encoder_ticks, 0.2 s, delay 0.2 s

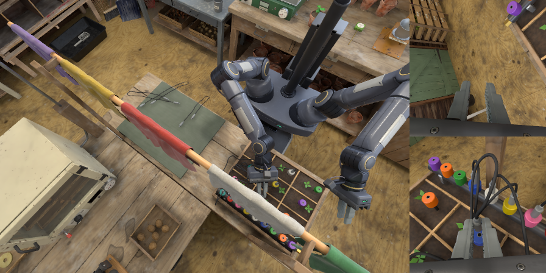R joints -8 55 41 82 96 -34 45, 606 141 168, 59 47 -66, 62 -78 0, 11. L joints 6 6 3 103 107 -39 -11, 534 397 269, 64 44 -63, -43 -47 -77, 20. Torso joints 508. Base. Camera 784 27 1018, -28 -26 -92, -58 82 -5
1957,2671,2514,2983,3146,1666,2560,11,2112,2118,2081,3224,3270,1601,1925,20,508,0,0,2048

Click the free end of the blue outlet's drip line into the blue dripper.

1957,2691,2490,2996,3114,1687,2596,0,2113,2117,2080,3225,3271,1602,1924,20,508,0,0,2048
